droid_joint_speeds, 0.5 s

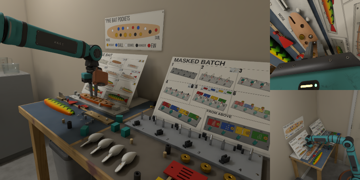R joints 43 14 88 0 78 108, 602 -508 45, 0 0 -100, 48 -88 0, 15. Base. Camera -267 -637 300, 96 -11 -26, -11 -99 3

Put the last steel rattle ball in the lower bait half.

[0.09, -0.07, -0.02, 0.00, 0.09, -0.07, 0.87, 0.000, 0.000, 0.000]
